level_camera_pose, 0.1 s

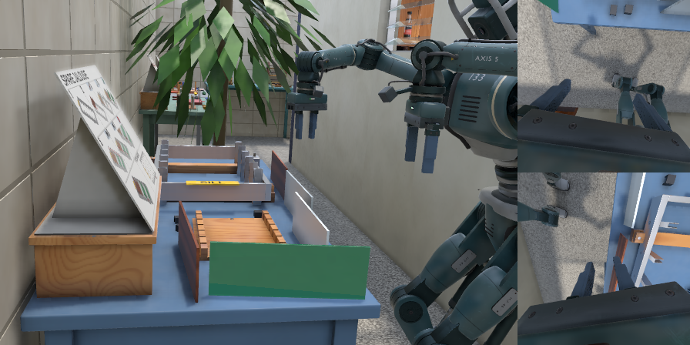R 149 221 1490, 1 100 0, -89 1 -46, 34. L 335 193 1017, 0 100 -1, 1 1 100, 110. Base. Camera 417, 1 22 97, 100 -5 0
R537555622501600500411501454034 L584548504500600499501501600110 B500500500

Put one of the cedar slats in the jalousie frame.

R528564626500600499403500474034
